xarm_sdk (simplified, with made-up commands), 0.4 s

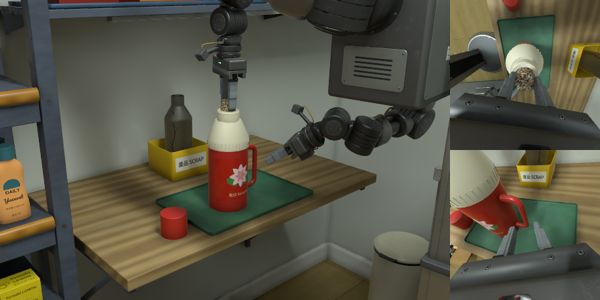R 434 -72 130, 78 26 -57, 32 -95 0, 36. L 502 40 298, 1 0 -100, 91 -42 1, 37. Base. Camera -328 975 588, 63 -70 -32, -74 -67 0
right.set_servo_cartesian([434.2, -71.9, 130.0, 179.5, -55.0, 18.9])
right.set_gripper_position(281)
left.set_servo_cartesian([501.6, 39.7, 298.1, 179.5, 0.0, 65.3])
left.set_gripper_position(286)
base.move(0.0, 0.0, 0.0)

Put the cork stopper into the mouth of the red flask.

right.set_servo_cartesian([435.3, -71.8, 129.7, 179.6, -54.9, 18.9])
left.set_servo_cartesian([501.9, 40.4, 293.0, 179.5, 0.0, 65.3])
left.set_gripper_position(433)
base.move(0.1, 0.0, 0.0)
